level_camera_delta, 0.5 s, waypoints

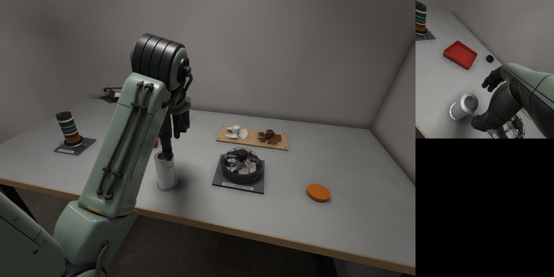R -94 307 455, 0 100 0, -2 0 100, 76, tips 19 9 149, 31 104 150, 8 104 150, -13 49 80. Base. Camera 1312, 1 54 84, 100 -1 0

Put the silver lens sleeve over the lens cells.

R491519498500500500493t500504500i500496500m500494500r500500500 B500500500
